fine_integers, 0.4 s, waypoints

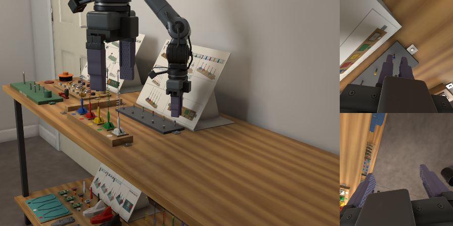R 522 -226 1100, 0 0 -100, 0 -100 0, 94. L 386 422 842, 0 0 -100, 9 -100 0, 17. Base. Camera 928 -904 1268, -38 88 -29, 92 40 2
52243,-22575,109959,31410,0,8,9400,38615,42228,84190,31346,1335,-29,1714,0,0,0

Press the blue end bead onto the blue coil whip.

52239,-22601,109967,31415,3,1,9400,38837,42627,81579,31416,1319,15,1714,-1,-2,-1
